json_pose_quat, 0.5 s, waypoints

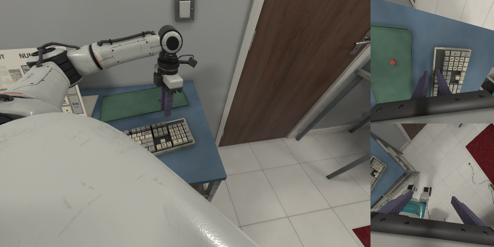R 314 -200 1265, 0 0 -100, 0 -100 0, 128. L 399 394 929, -16 5 -99, -32 -95 1, 25. Base. Head 41 49. Camera 129 52 1337, 50 44 -75, 66 -75 0
{"right": {"position": [0.314, -0.200, 1.265], "rotation": [0.000, -1.000, 0.000, 0.000], "gripper": 0.128}, "left": {"position": [0.399, 0.394, 0.929], "rotation": [0.011, -0.983, 0.163, 0.082], "gripper": 0.025}, "base": [0.000, 0.000, 0.000], "head": [0.720, 0.850]}

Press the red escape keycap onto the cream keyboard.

{"left": {"position": [0.480, 0.518, 0.909], "rotation": [-0.002, -0.998, -0.057, 0.010]}}
